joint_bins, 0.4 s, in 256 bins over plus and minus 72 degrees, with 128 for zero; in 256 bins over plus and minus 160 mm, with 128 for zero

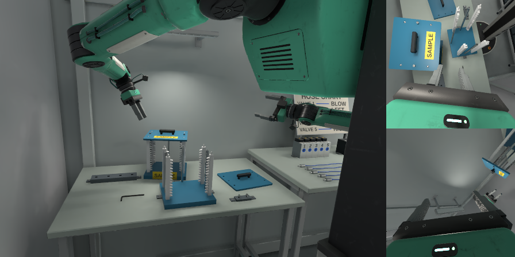R joints -12 39 -11 116 -23 5 15, 555 -263 380, 88 46 9, -29 68 -67, 110. L joints 72 37 -81 57 107 -85 -102, 693 287 323, -22 -41 -88, -88 47 0, 40. Torso joints 894. Base. Camera -314 464 499, 90 -38 -22, -38 -92 3

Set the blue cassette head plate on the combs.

140 127 112 123 140 113 140 255 128 128 128 128 128 128 128 94 128 128 128 128
